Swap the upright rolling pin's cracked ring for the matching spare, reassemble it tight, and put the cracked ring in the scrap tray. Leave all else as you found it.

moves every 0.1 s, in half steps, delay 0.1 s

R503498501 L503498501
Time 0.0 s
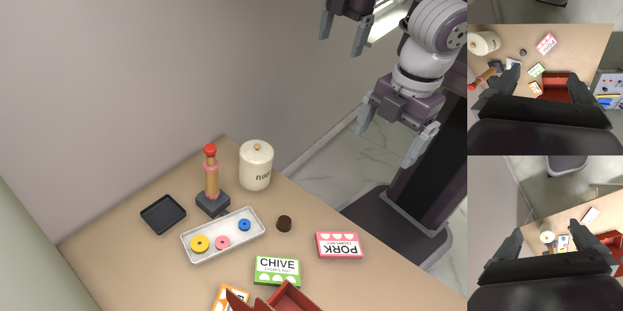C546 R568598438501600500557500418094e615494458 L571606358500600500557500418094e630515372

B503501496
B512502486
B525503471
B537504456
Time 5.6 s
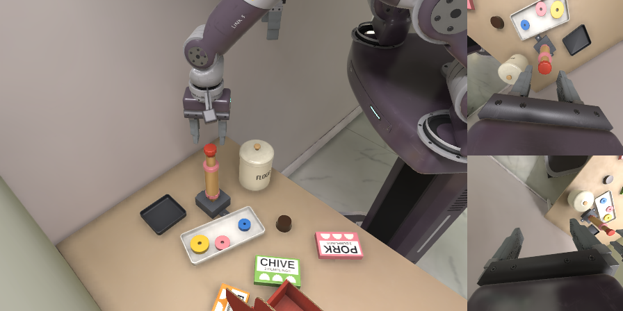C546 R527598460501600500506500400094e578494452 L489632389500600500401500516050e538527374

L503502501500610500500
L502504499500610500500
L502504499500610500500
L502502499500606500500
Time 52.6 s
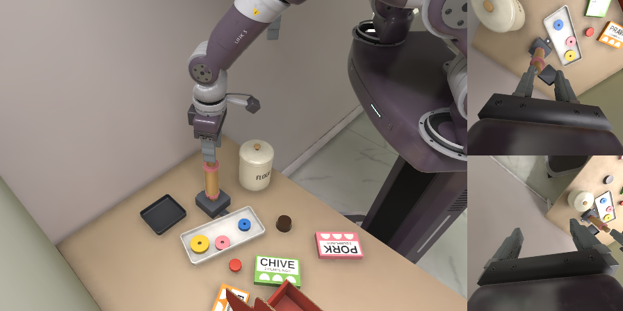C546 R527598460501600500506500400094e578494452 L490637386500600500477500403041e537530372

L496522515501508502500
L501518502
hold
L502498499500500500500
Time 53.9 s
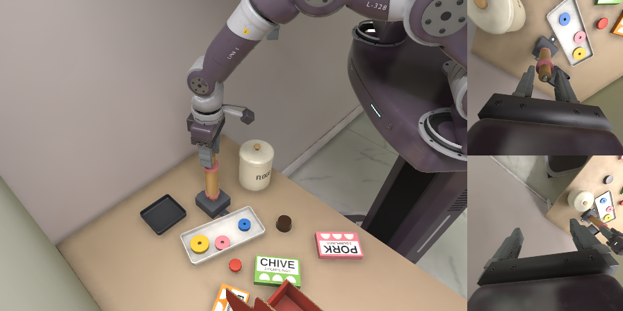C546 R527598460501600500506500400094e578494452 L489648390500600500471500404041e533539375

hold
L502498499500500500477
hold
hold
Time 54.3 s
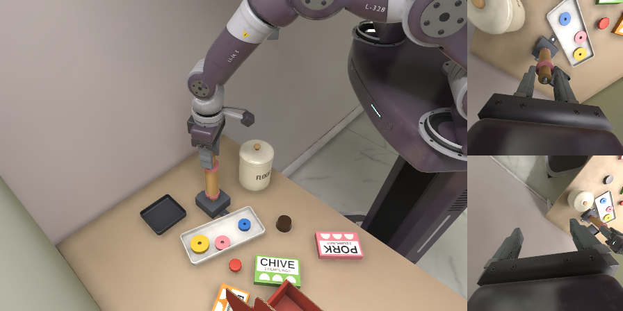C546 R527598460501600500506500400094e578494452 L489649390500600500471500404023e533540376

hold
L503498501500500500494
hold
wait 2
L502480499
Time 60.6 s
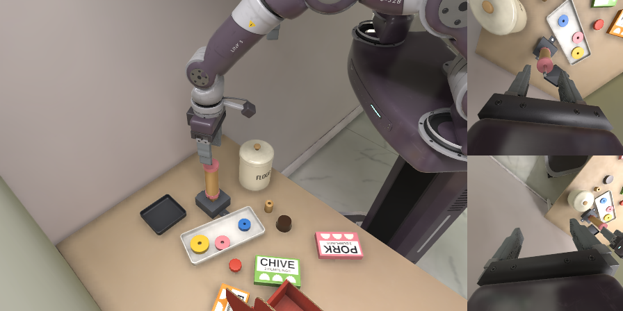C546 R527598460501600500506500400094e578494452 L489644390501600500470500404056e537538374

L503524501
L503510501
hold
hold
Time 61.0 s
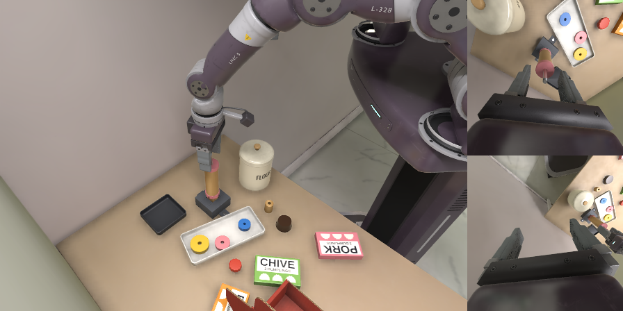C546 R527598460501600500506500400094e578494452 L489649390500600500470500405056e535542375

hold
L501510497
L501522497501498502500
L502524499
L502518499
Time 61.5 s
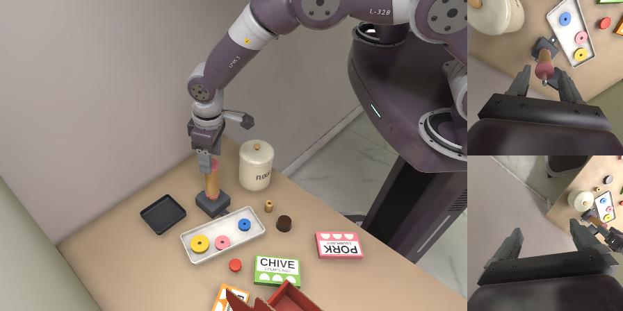C546 R527598460501600500506500400094e578494452 L489652389500600500471500404056e535544375

L503510501
hold
hold
L502498499500500500478
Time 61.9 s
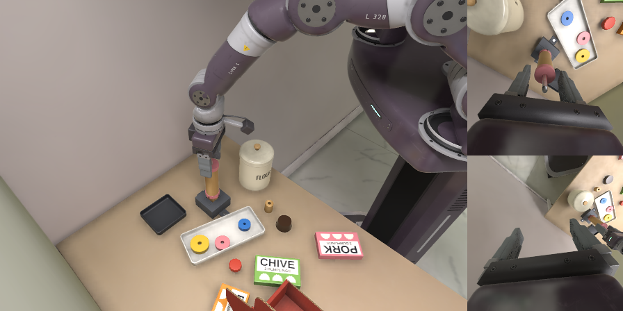C546 R527598460501600500506500400094e578494452 L489655390500600501471500404056e534546375

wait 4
L502498499500500500494
hold
hold
L502488499
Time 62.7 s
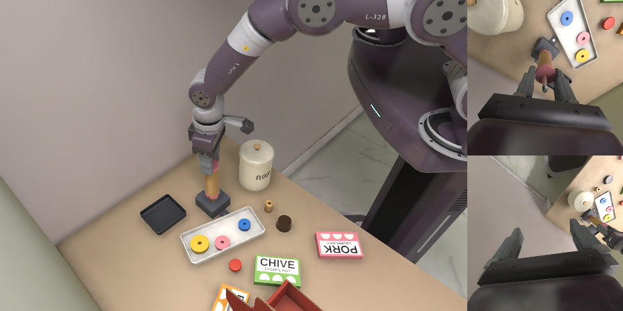C546 R527598460501600500506500400094e578494452 L489654390500600500471500404039e534546375

L502474499
L502458499
L502444499
L502438499
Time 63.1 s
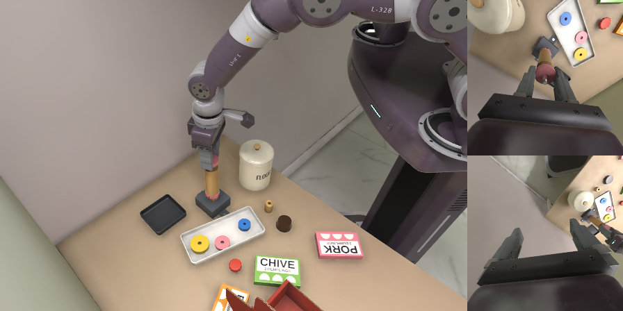C546 R527598460501600500506500400094e578494452 L489649390500600500471500404039e535542375

L506440498
L522458497499502498500
L544480497499504498500
L570508496500506500500
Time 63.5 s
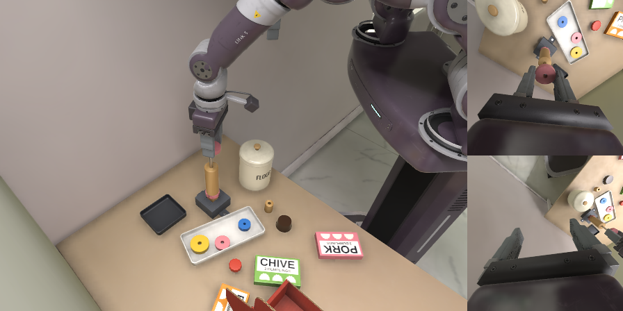C546 R527598460501600500506500400094e578494452 L491638389500600500470500405039e539533374

L589528496500506500500
L596542496500508500500
L596550496500512500500
L592556496502514499500
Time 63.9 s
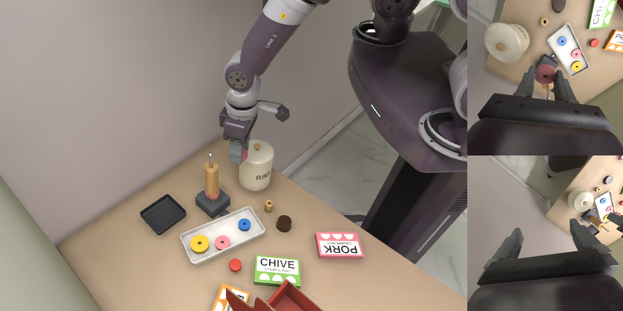C546 R527598460501600500506500400094e578494452 L509645389499600500465500406039e545529375

L590560494501514497500
L586564495500514500500
L584566496500516500500
L582570496500516500500
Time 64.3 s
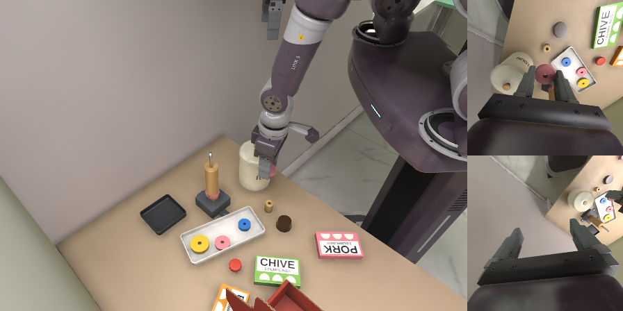C546 R527598460501600500506500400094e578494452 L527658388500600500456500410039e547533378

Re500502500 L577574496500514500500e506558520
Re498502501 L570578496500512500500e523572513
Re500498500 L563582496500510500500e533580506
Re500496500 L554586497501510502500e511584517
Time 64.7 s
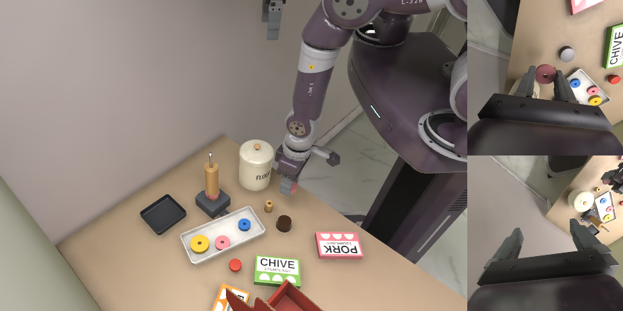C546 R527598460501600500506500400094e578494452 L542675387500600500447500415039e550546382

Re500496500 L544588497501508502500e488584525
L525574498500506500500
L512554499
L504534499
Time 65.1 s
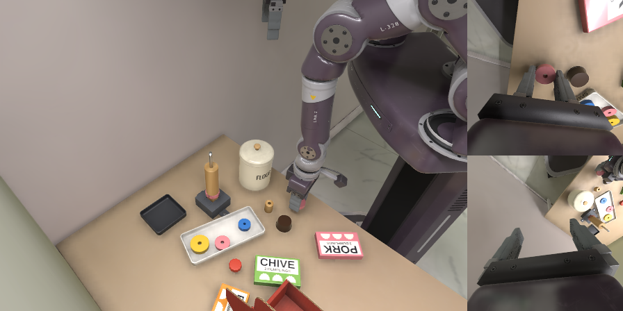C546 R527598460501600500506500400094e577493452 L549692386500600500442500418039e550563386

L503522498501500502500
hold
hold
hold
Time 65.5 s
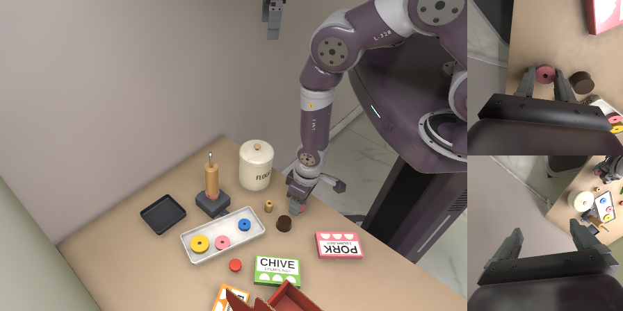C546 R527598460501600500506500400094e577493452 L550695386500600500442500418039e550568386

L500500500
L500500500500500500515
hold
L502498499
hold
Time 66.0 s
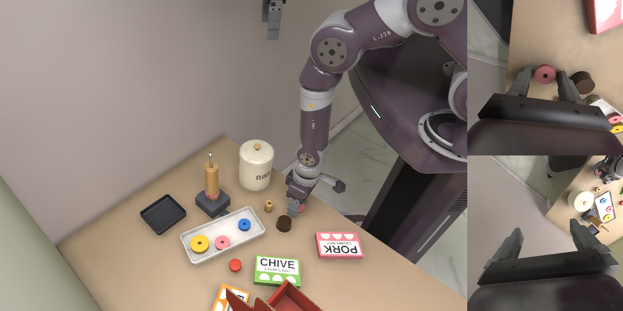C546 R527598460501600500506500400094e577493452 L550696386500600500442500418054e550568386

hold
hold
L500484500
L497468499501500502500
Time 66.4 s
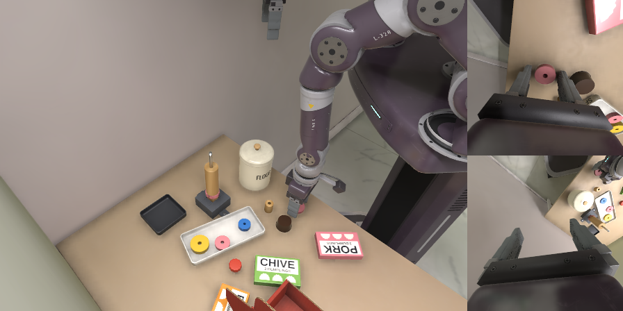C546 R527598460501600500506500400094e577493452 L550695386500600500442500418054e550568386

L485450496506494508500
L468438492510488518500
L452440489514484524500
L442454489513482527500
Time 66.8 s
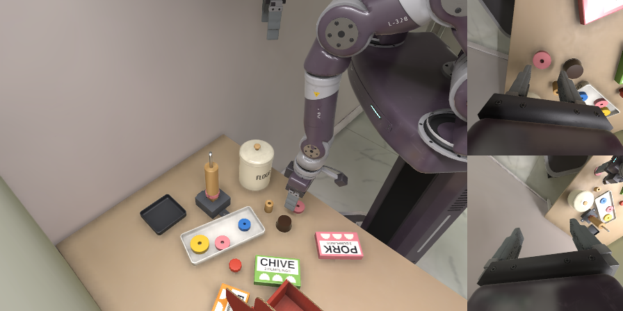C546 R527598460501600500506500400094e577493452 L545684386491600505447499415054e550559383

L438464491515482529500
L439470493513484530500
L442474493513486530500
L442478493514486532500
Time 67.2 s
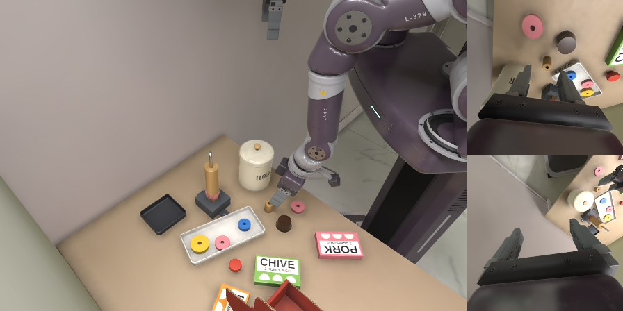C546 R527598460501600500506500400094e577493452 L532677384470595513458499409054e550553376

L439480495512488533500
L436480498512488533500
L426480502512490533500
L420482503512490533500
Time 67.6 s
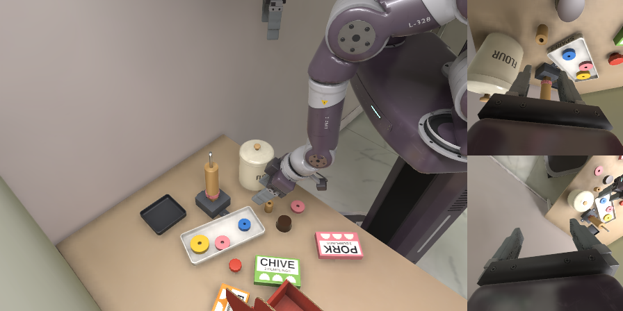C546 R527598460501600500506500400094e577493452 L519673383449584518466499406054e550555373

L418484507510492529500
L423488511510494525500
L438492513
L459496511502500506500
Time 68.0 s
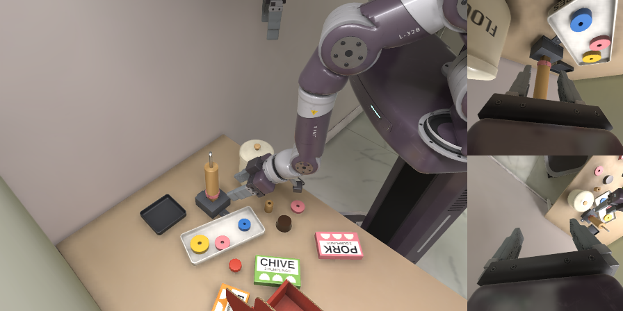C546 R527598460501600500506500400094e577493452 L502671385433571520471500404054e548560371

L481498508
L495498503
hold
hold
L486498505
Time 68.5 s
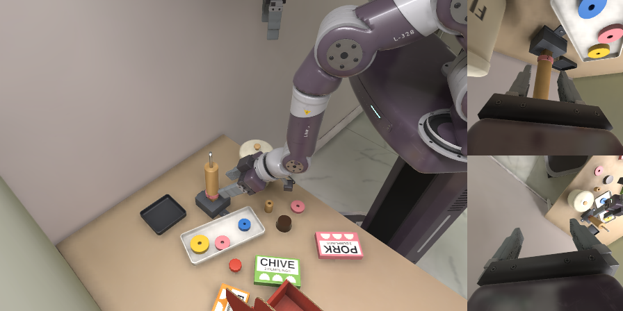C546 R527598460501600500506500400094e577493452 L498670387432571521471500404054e547561371

L471496510
L456496513
L451496514
L457496512
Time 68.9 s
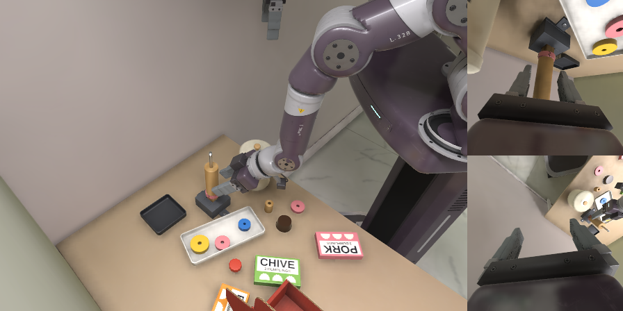C546 R527598460501600500506500400094e577493452 L492670389432571521471500404054e545562372

L472496509
L489498505
hold
L502498499
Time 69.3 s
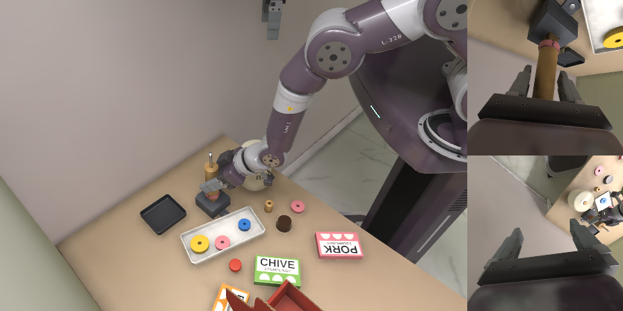C546 R527598460501600500506500400094e577493452 L485670391432571521471500404054e543563373

L503498498500500500476
hold
L502498499
hold
